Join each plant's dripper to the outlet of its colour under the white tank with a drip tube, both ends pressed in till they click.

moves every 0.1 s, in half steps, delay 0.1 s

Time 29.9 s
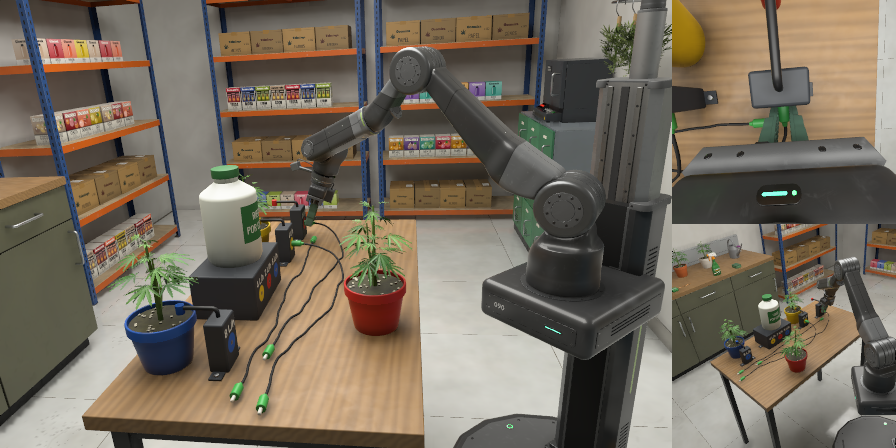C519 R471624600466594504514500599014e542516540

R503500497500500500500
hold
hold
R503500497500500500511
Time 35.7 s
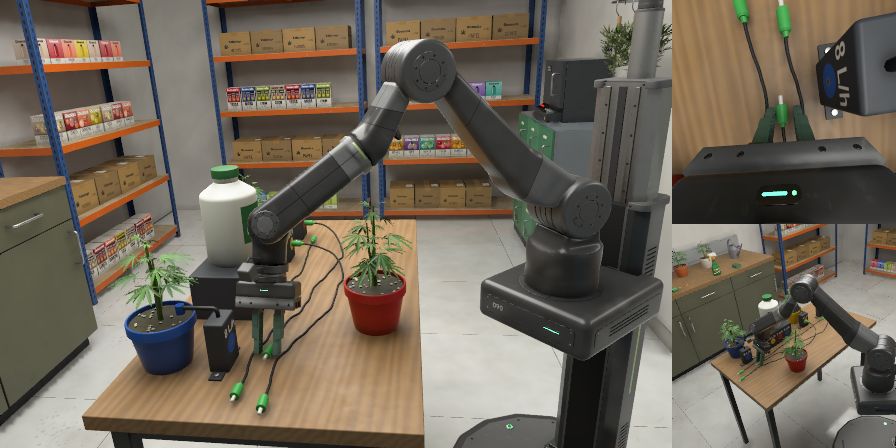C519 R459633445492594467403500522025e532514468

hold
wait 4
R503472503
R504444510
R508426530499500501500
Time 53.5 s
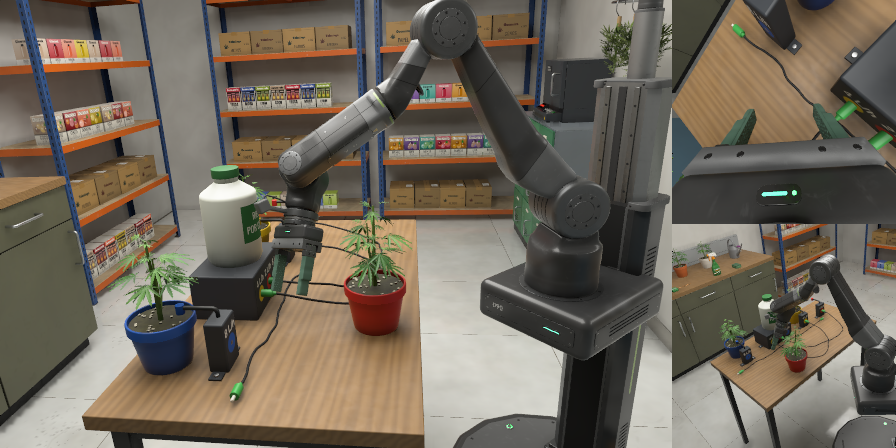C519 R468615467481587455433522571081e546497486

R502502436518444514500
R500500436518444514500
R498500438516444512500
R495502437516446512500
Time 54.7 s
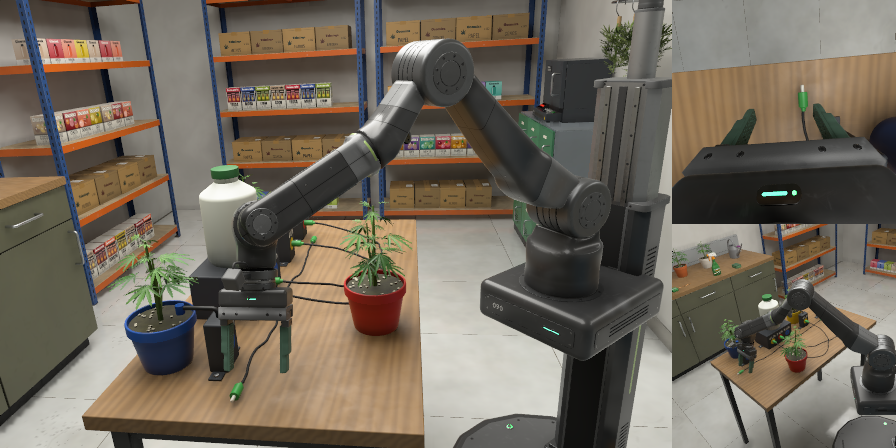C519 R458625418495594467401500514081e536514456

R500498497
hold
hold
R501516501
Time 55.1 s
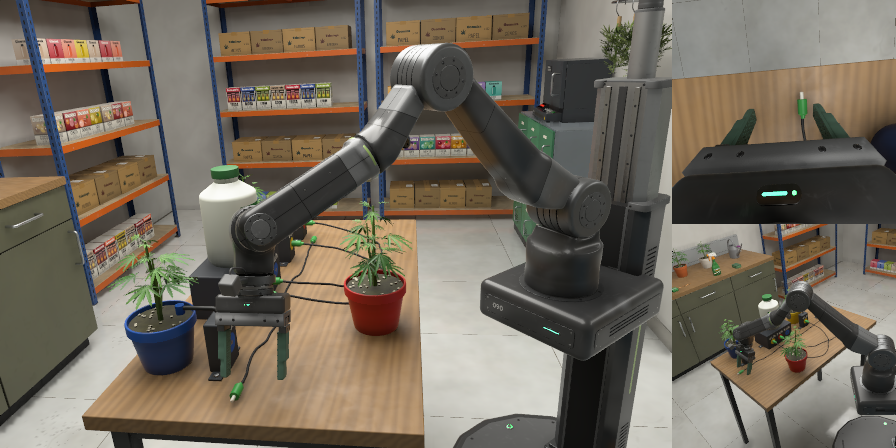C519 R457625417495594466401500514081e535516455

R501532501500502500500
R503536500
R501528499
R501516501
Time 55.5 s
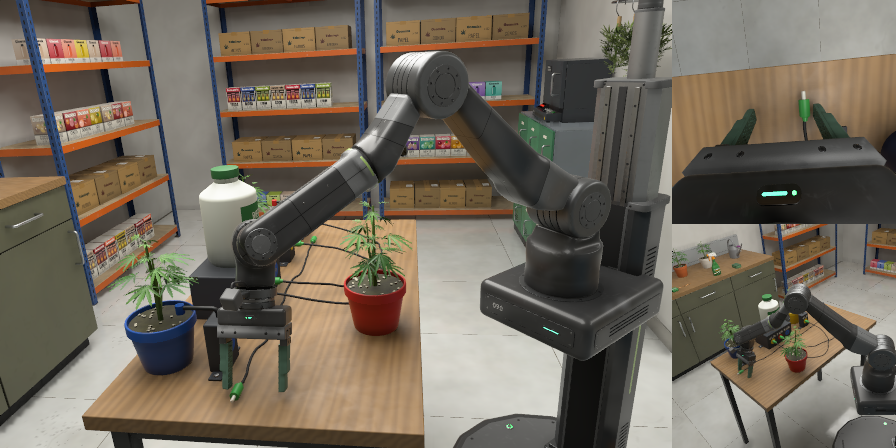C519 R457631417495594466401500515081e533518454

hold
R501500501500500500460
R501500501500500500460
R501500501500500500460
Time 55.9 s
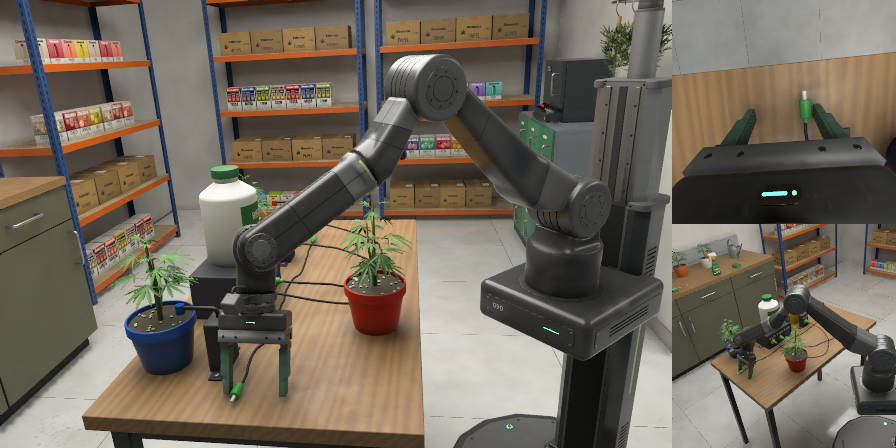C519 R457633417495594466401500515078e532520454

R501500499500500500460
R501500499500500500460
R504500499500500500473
hold
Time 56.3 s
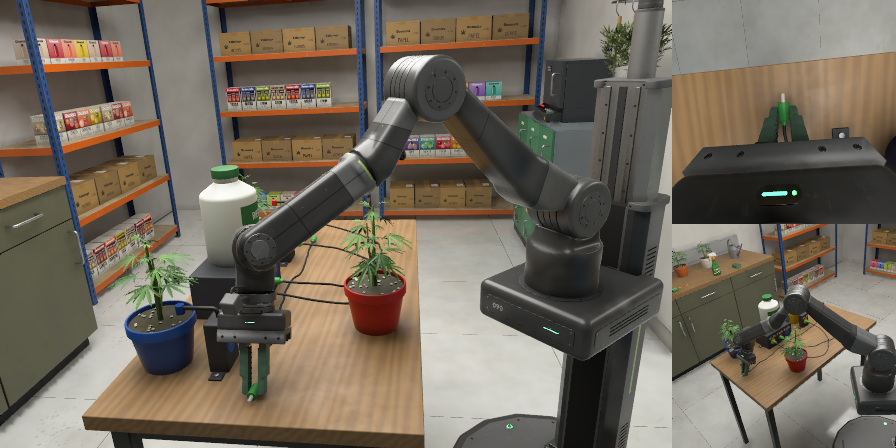C519 R457633417495594466401500515014e532520454

hold
hold
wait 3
R503478500500506500500
R503456503500514500500
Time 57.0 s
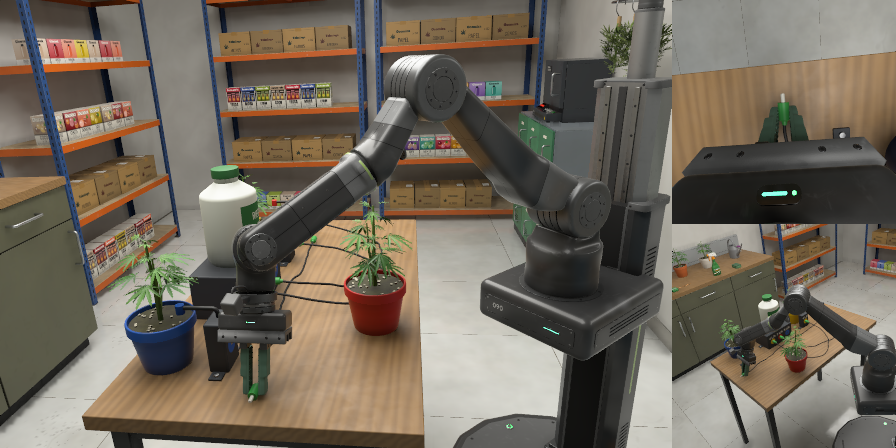C519 R457633417495594466401500516014e532520454

R505448509499532501500
R509456516500552500500
R511462522500560500500
R511466525500562500500
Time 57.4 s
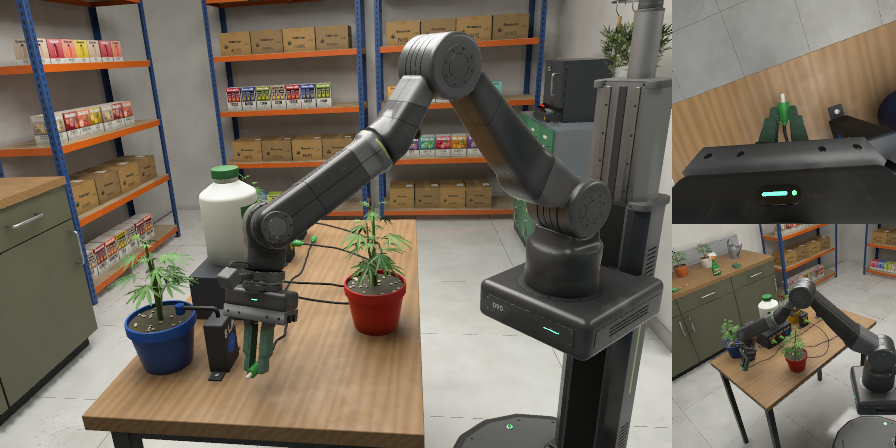C519 R459623420485594469410500544014e538512455

R515472529500562500500
R521478532500562500500
R522486537500562500500
R520494538500562500500
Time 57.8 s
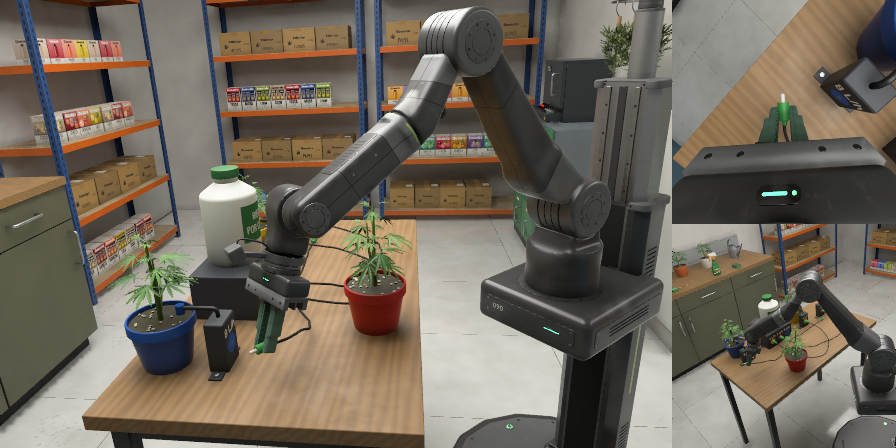C519 R462617426473594479440500580014e546504457

R515504541500562500500
R506512540500562500500
R488516532500562500500
R473520521501560499500
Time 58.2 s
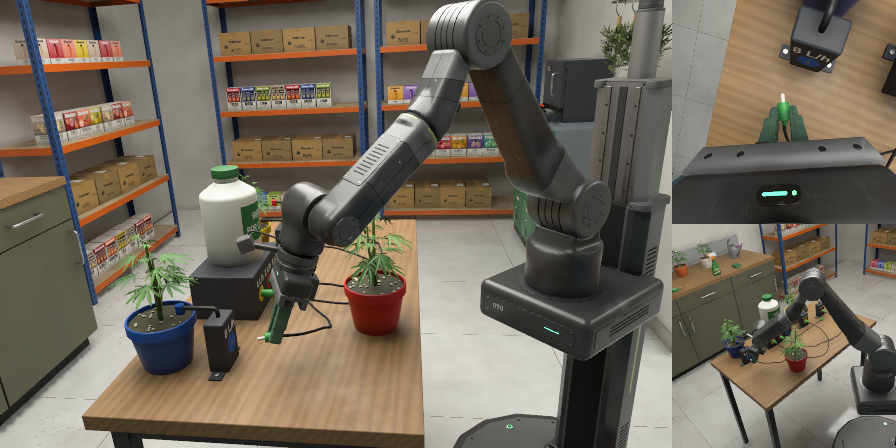C519 R464619435466594494482500598014e550501457

R464522513500548500500
R461518510501532501500
R473510508501516501500
R487504503500506500500
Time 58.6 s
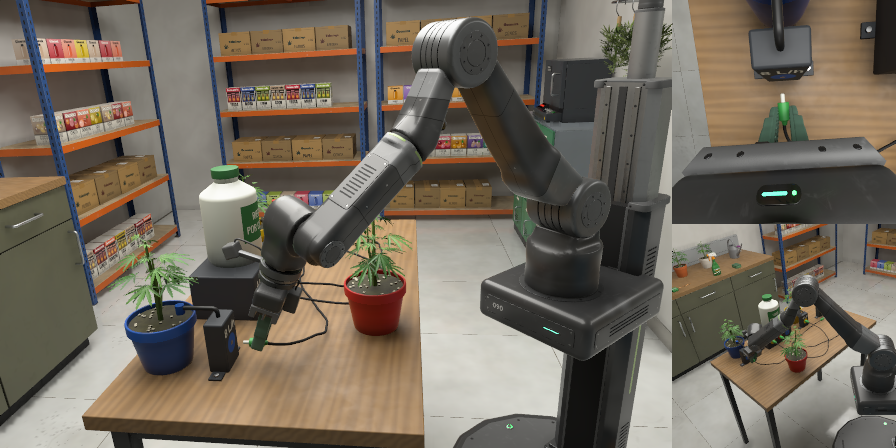C519 R456623438466594505513499599014e544507454

hold
hold
hold
R491498502499500501500
R483496505
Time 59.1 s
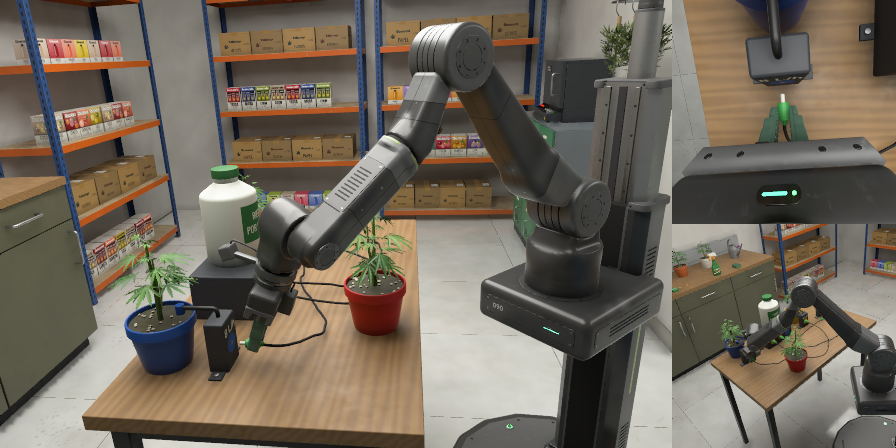C519 R455624438466594505515500599014e542509454

R481498506
R486498505
R486498502
R486498502500500503500
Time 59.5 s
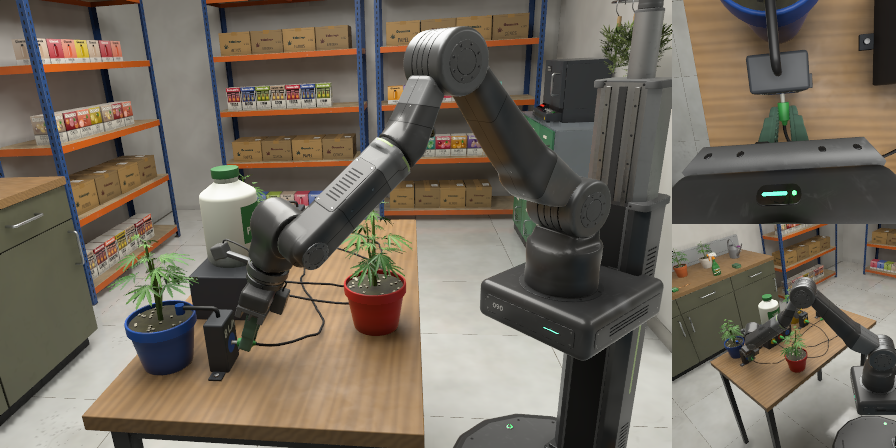C519 R451624439466594505515500599014e540510454

R479498503500500506500
R470500505500500506500
R467500505501498507500
R464500505501498510500
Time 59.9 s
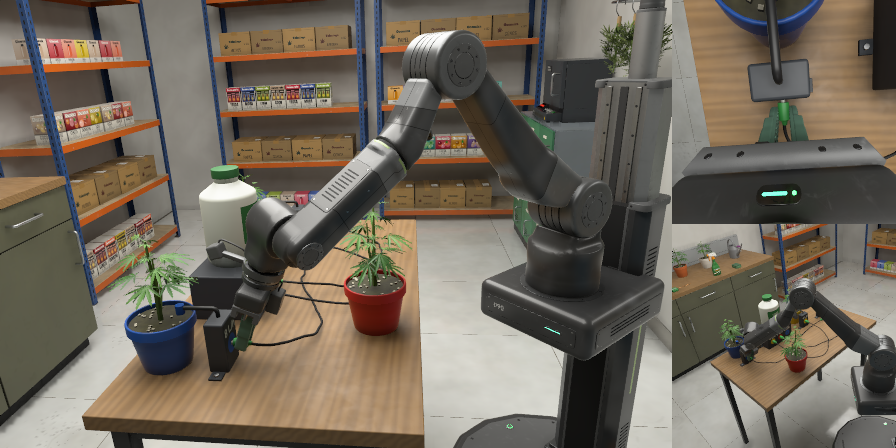C519 R449624439466594505515500599014e539512454

R467500502499500511500
R466500504499502511500
R467500502499500508500
R467498502498500507500
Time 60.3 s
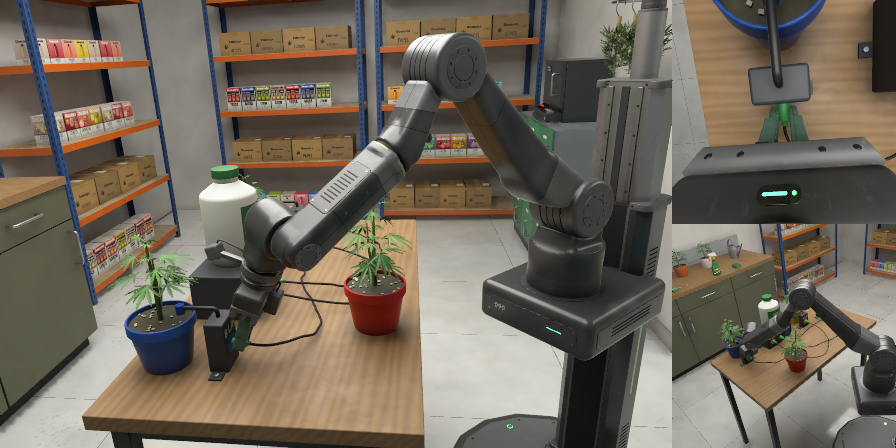C519 R448624439465594506515500599014e538513454

hold
R473500503
R483498502501500507500
R496498501500500503500
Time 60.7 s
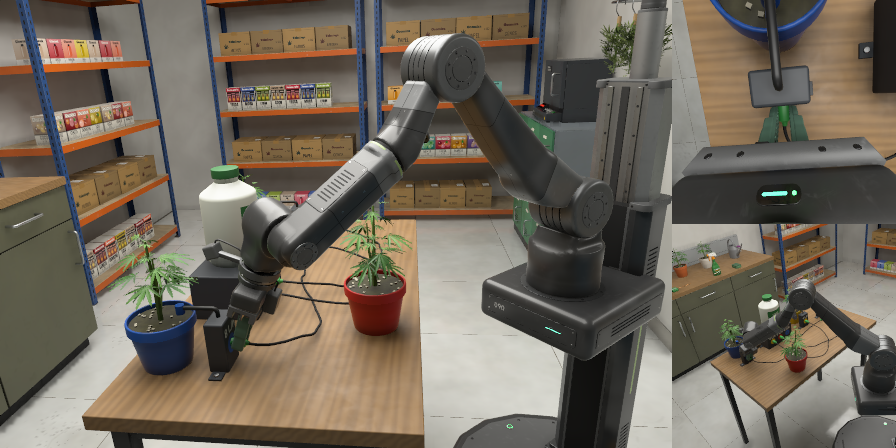C519 R448624439466594505515500599014e538513454

R503498500499500501500
R506496500500500500500
hold
hold
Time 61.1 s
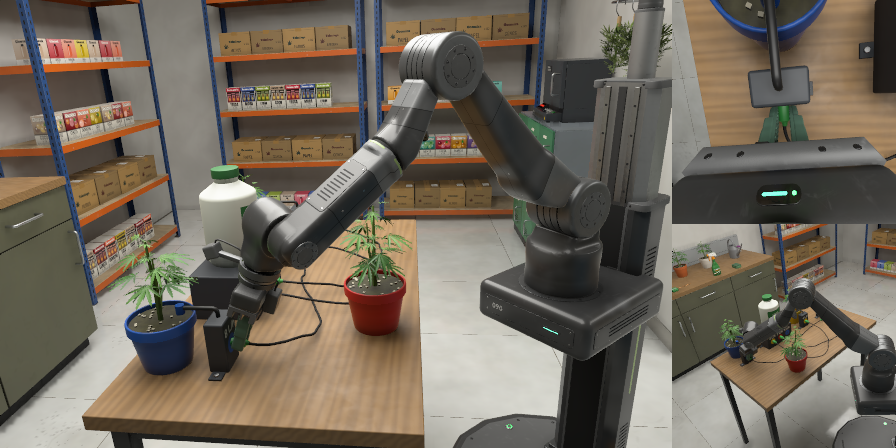C519 R448624439467594505515500599014e538512454

R506496500500500500511
hold
hold
hold
hold
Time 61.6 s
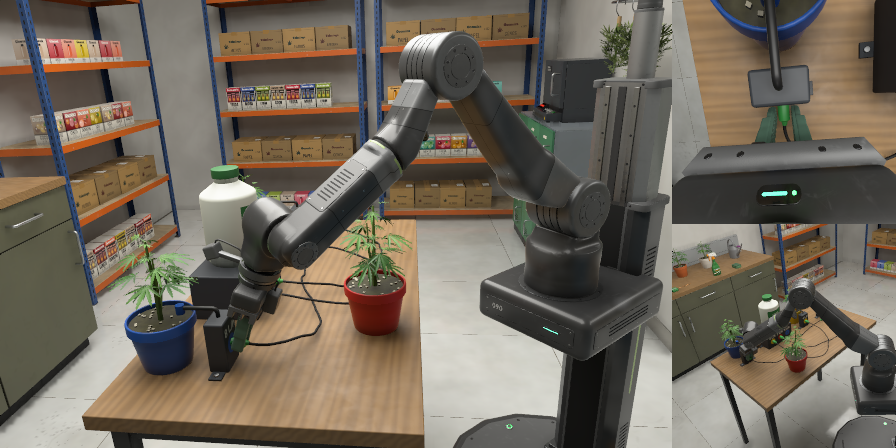C519 R448624439467594505515500599025e539512454

R503500500
R504496502
R514468501500504500500
R525444504500512500500
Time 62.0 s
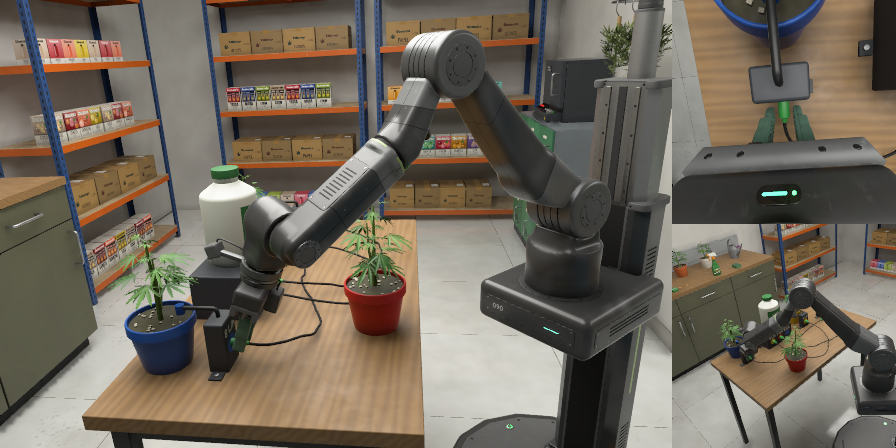C519 R449622439467594505515500599025e539511454

R536452535500532500500
R540478572500552500500
R534496596500560500500
R528500601500560500500
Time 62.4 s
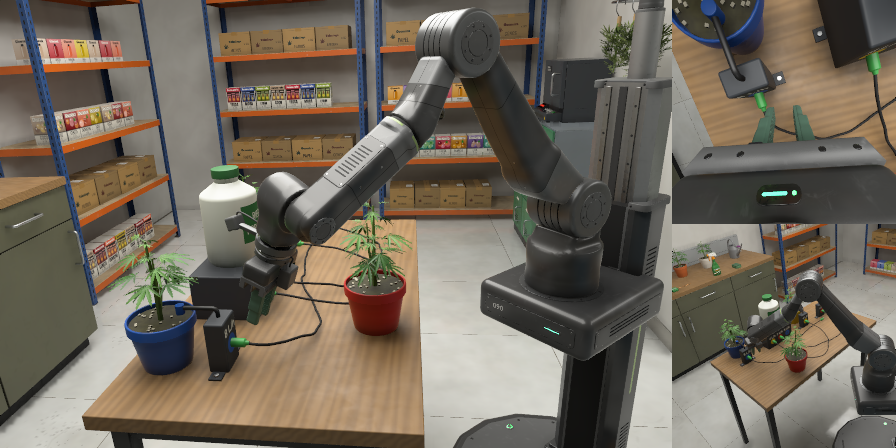C519 R457615449469594514543501590025e545504458

R524500602500560500500
R524498602501562499500
R525500601501562499500
R525502601501560501500
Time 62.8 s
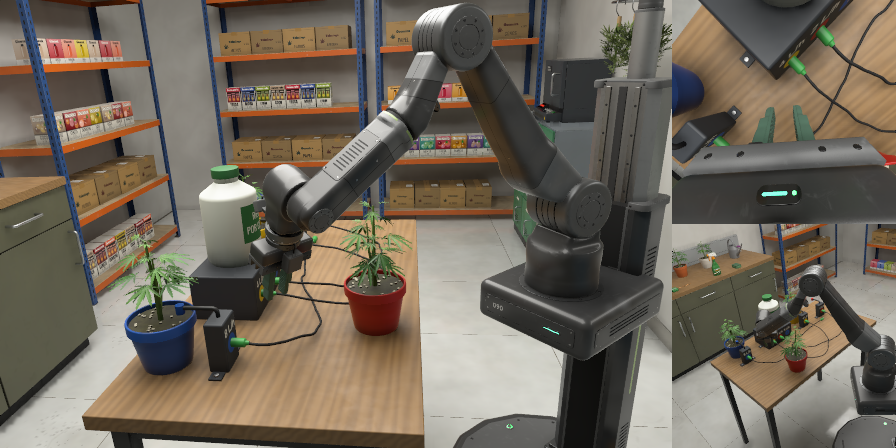C519 R462615472479594526579500561025e545502465

R527500599501560501500
R531498598501562499500
R532498597501562499500
R534500596500558500500
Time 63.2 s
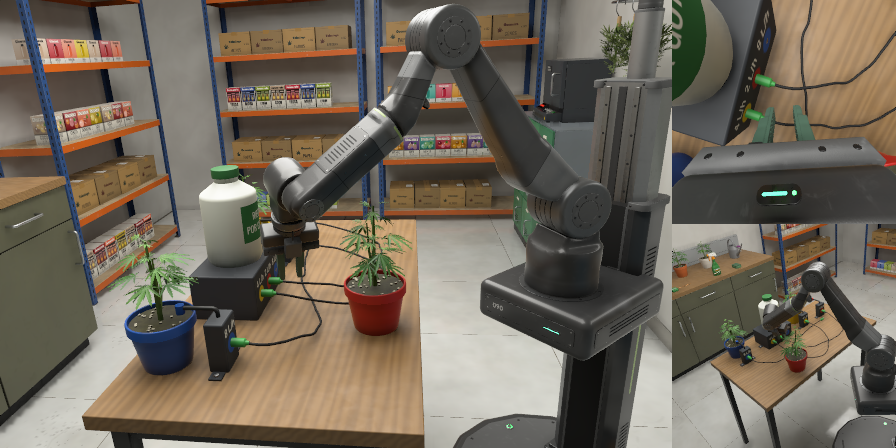C519 R468615493494594533598500519025e543501474

R537500599501550501500
R536498601503540500500
R537498608501522499500
R534498617
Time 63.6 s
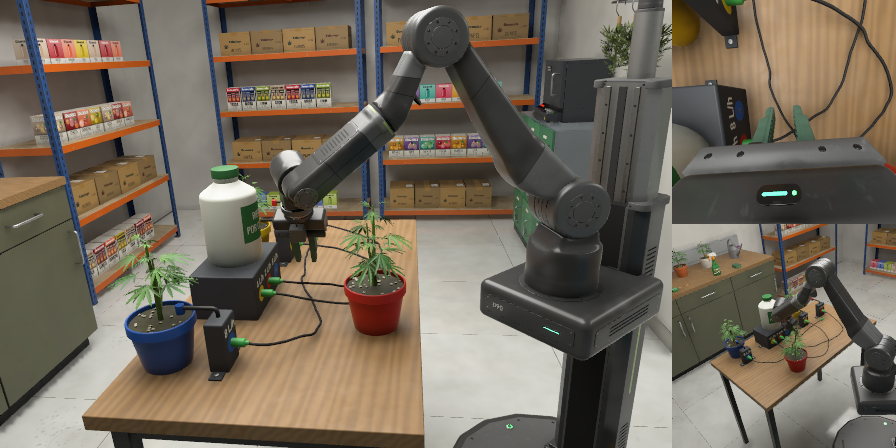C519 R476615516505594534599500485025e542501484

R527500623
R517502627
R505502626
R497502626501500501500
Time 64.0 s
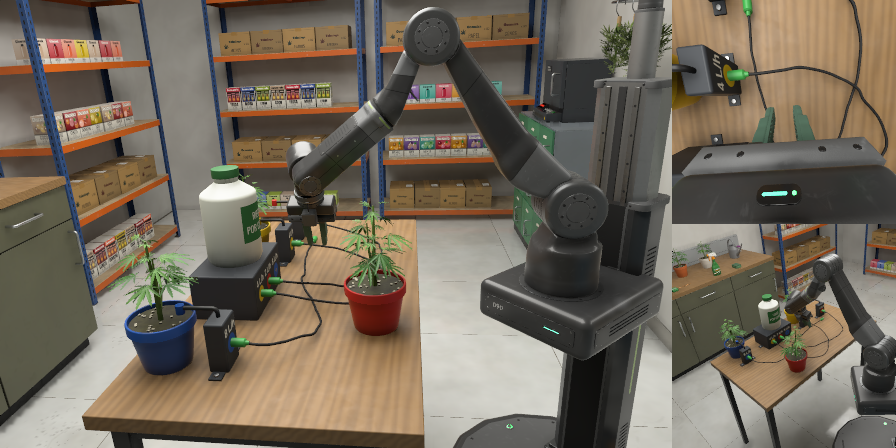C519 R480616543506594533599500484025e542500498

R488506625
R485510625
R484518618
R485526607
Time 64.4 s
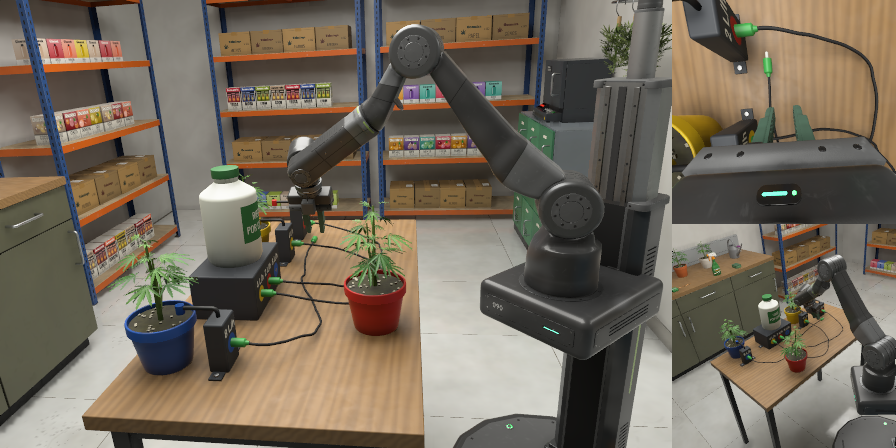C519 R478618571505594533599500484025e539506513

R488530586
R492530563
R497518532
R501504510
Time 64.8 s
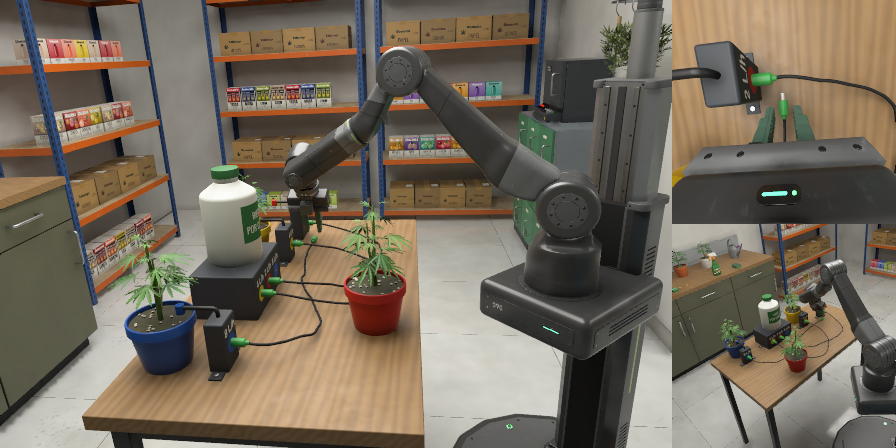C519 R476625588506594533599500484025e534516524

hold
hold
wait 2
R500498497
hold
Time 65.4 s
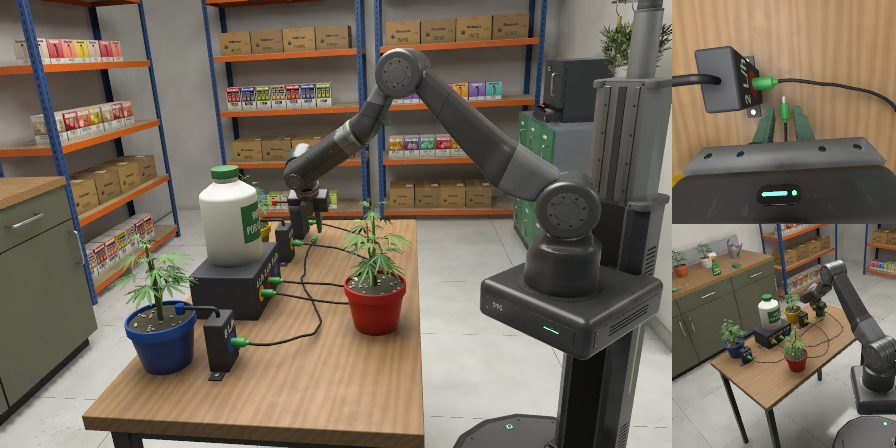C519 R475625589505594534599500484025e534516525

hold
R503500497
hold
R501498499
R501506499500502500500
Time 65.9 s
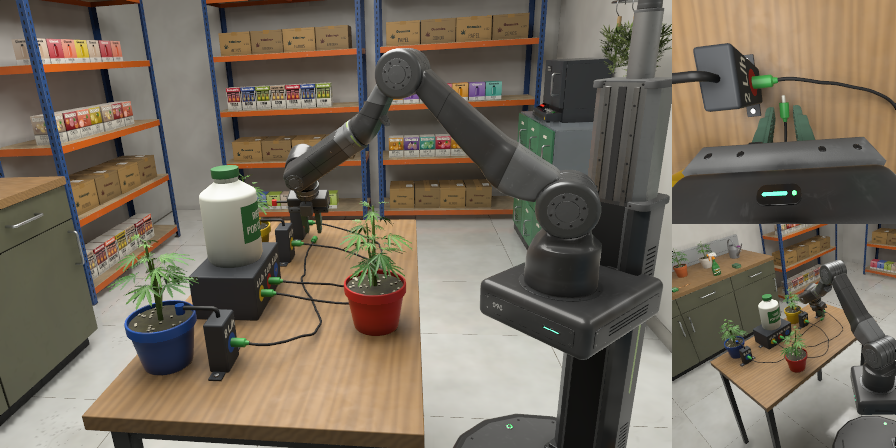C519 R475625588505594534599500484025e533516525

R503524500
R503534500500502500500
R503532500
R501522499
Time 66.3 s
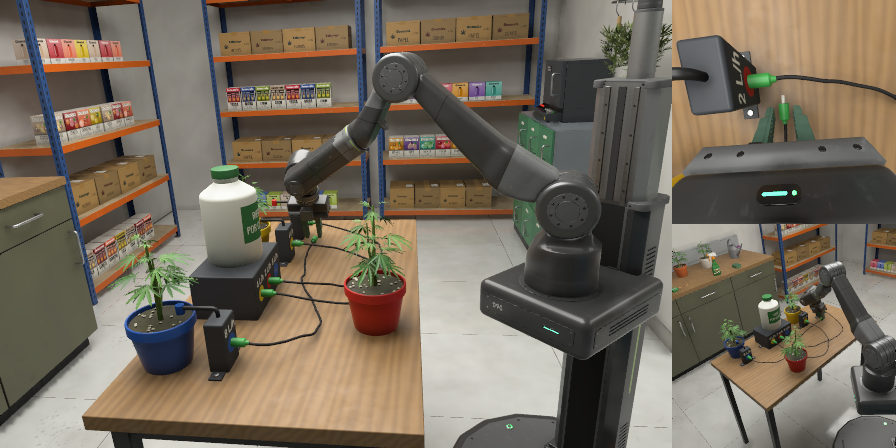C519 R475630588506594534598500483025e532519526

R501510499
hold
R501500499500500500475
hold
hold
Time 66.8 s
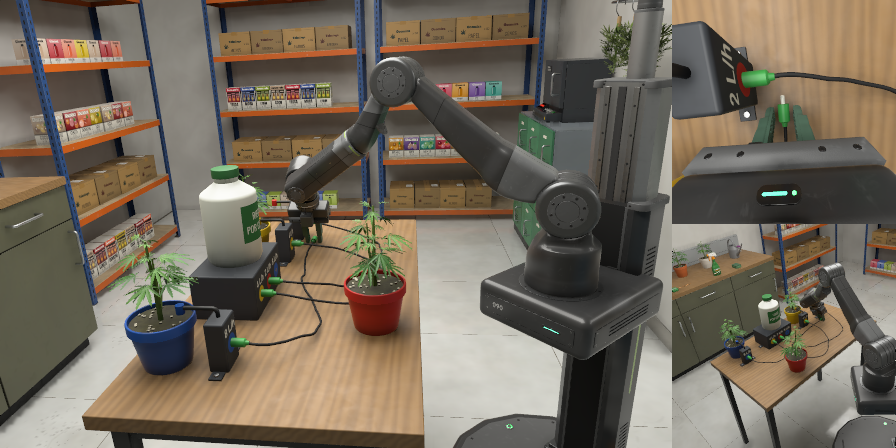C519 R475633588506594534598500482025e531521526

hold
hold
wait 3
R504472496500496500500
R509446486500488500500
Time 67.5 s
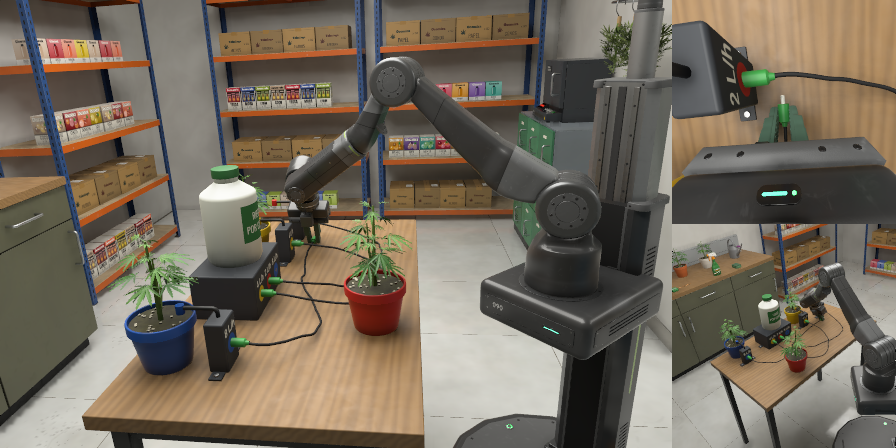C519 R475633588506594534598500482014e531521526

R522432464499472501500
R533436441500456500500
R541448423500446500500
R546466411500444500500
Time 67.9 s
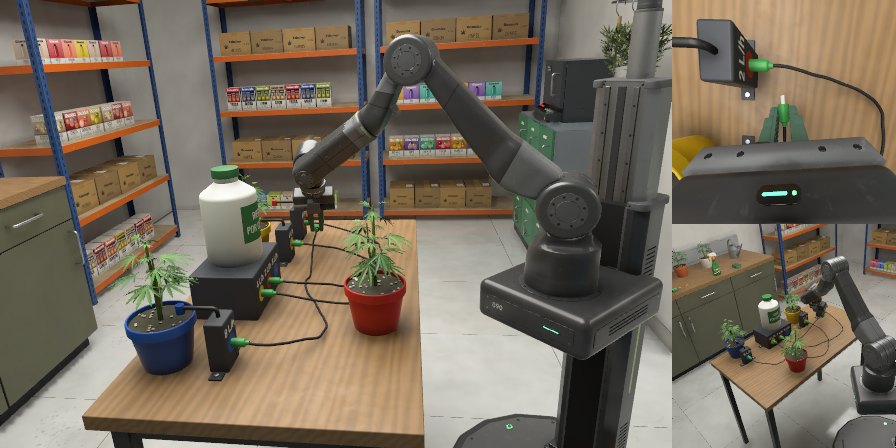C519 R479620581499594534600500503014e540508520

R544480402500444500500
R534490397499444499500
R516496392499444499500
R498500389500444500500
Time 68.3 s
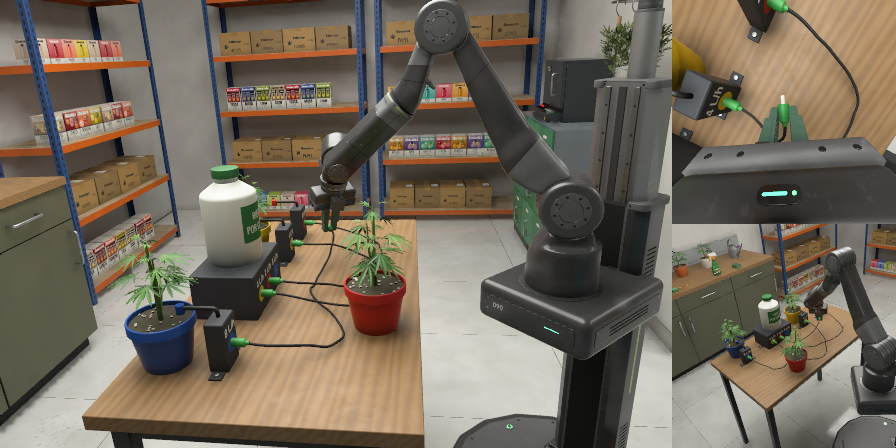C519 R488615560485594531589500545014e552495509

R485502387500444500500
R478504388497444500500
R471506389497442500500
R465510392499442501500
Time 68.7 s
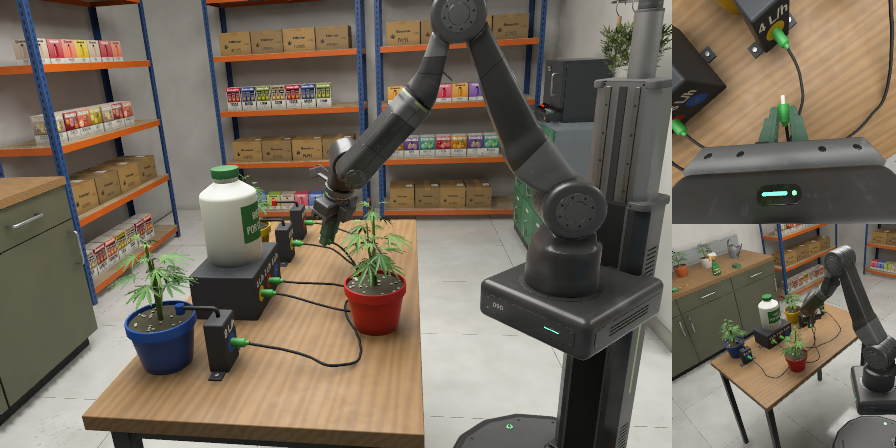C519 R485616536473594522563500578014e555491499

R453516405500446500500
R442524426500450500500
R440528462500462500500
R445524492499476501500
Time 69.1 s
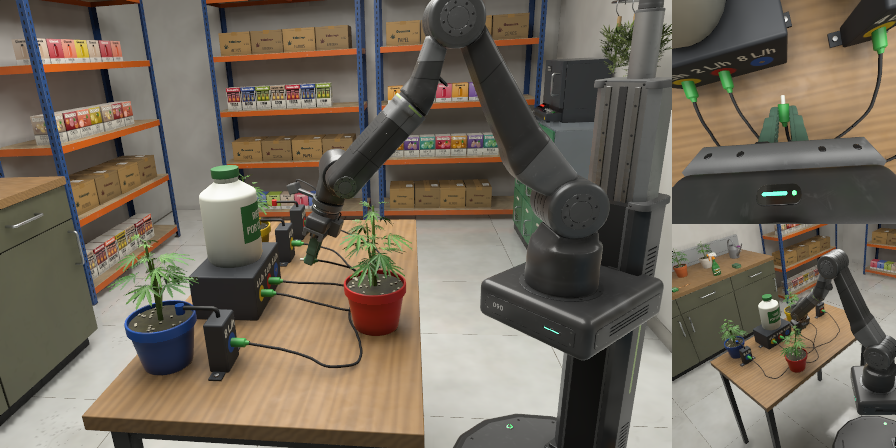C519 R474620515467594509526499597014e550494492

R466514504499488501500
R484504503
hold
hold
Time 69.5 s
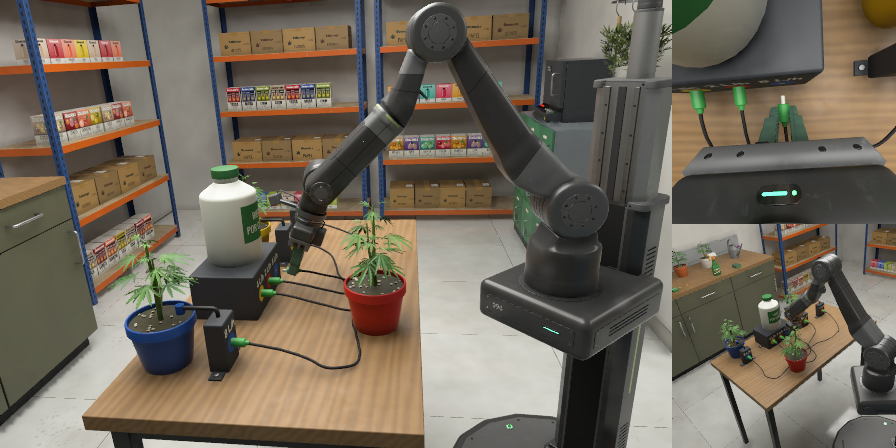C519 R466624515466594505514500599014e544499493

hold
hold
hold
R503498500
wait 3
R493498501
R483498505
R483498505
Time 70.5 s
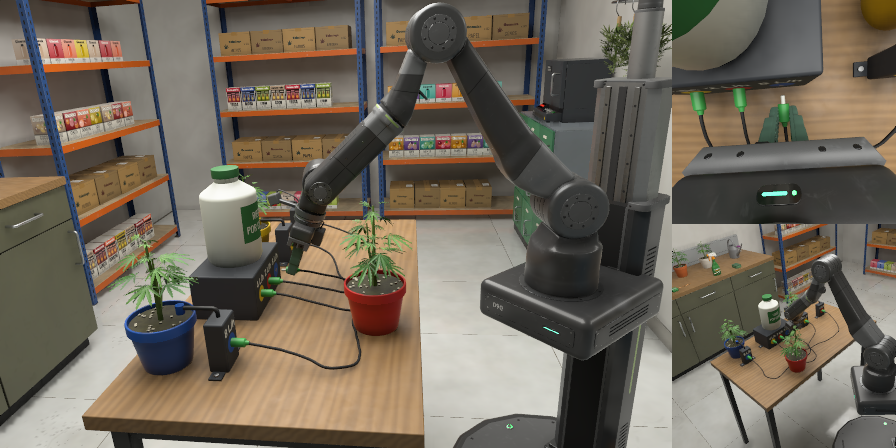C519 R465623515466594505515500599014e543499493

R487498501
R487498501
R486498502500498503500
R479498503501500504500
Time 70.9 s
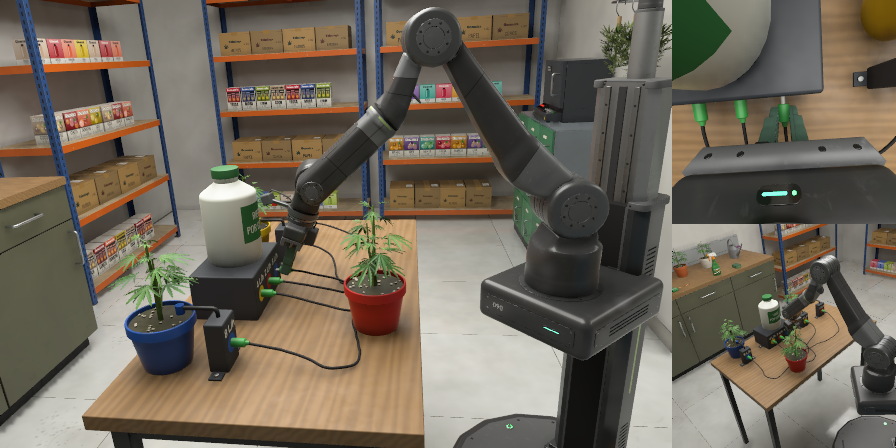C519 R461623515466594505515500599014e541501494

R471500504501500507500
R470500505
R470500505501498510500
R471500504502500511500
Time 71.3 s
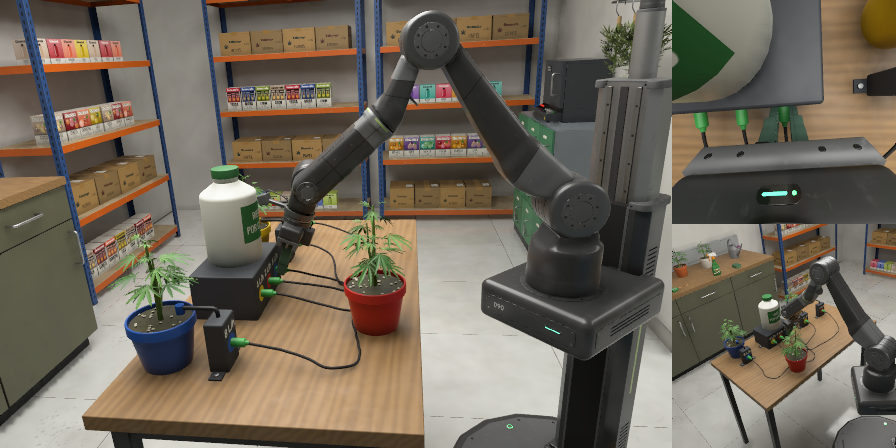C519 R459624516465594505514500599014e540502494

R470500502502502511500
R470500502502502509500
R471498504501502507500
R470500505501500507500
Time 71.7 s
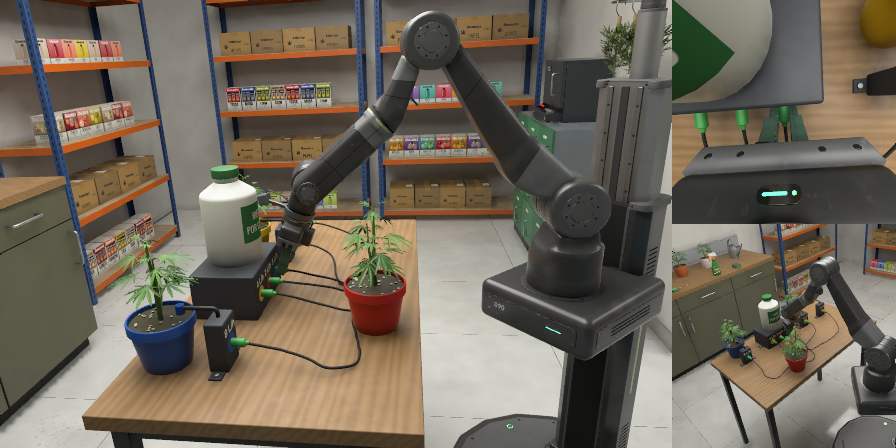C519 R459624516465593505514500599014e540502494

R471500504
R483498502501500507500
R496498501500500503500
R503498500500500500500
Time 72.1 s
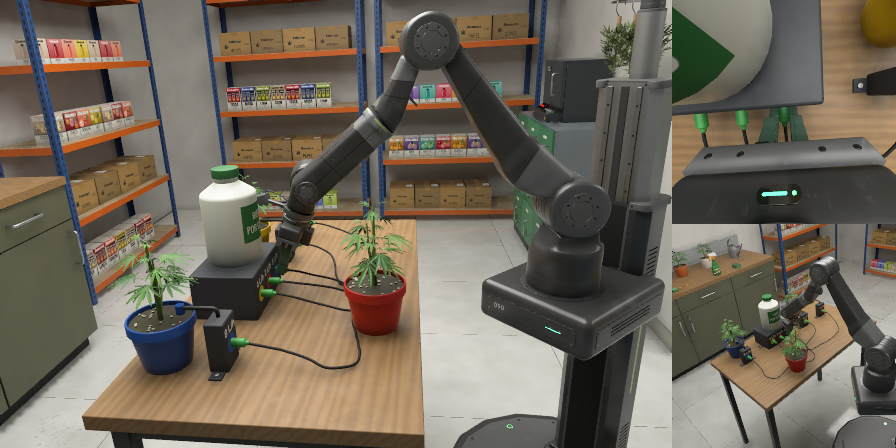C519 R459624516466594505514500599014e540502494

R506498500
R506498500
hold
hold
R507498499500500500511
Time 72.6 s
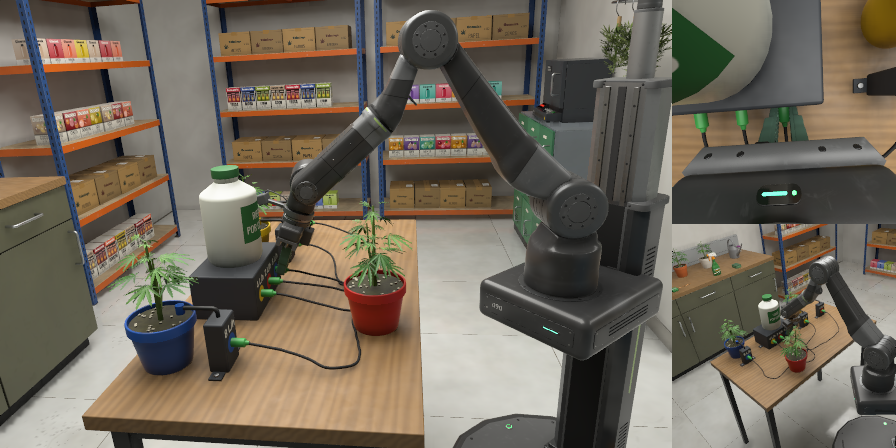C519 R459623516466594505514500599014e540501494

hold
R507498499
hold
hold
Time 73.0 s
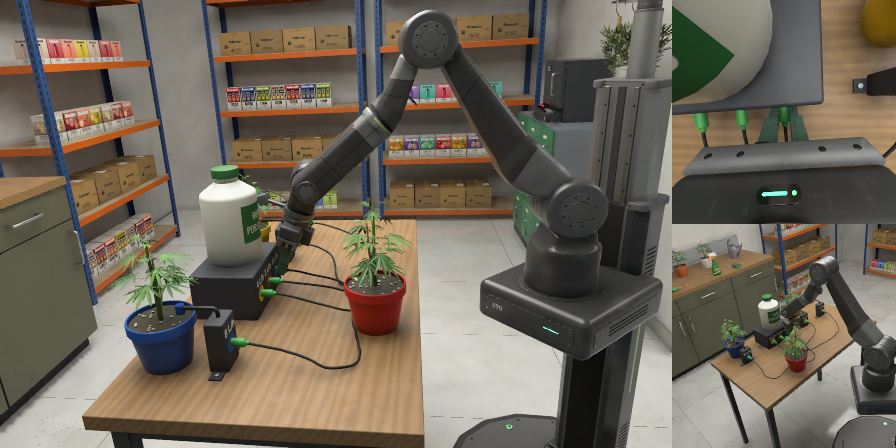C519 R459624516466594505514500599024e541501494

hold
R510484499
R524456497
R553442496500500500540
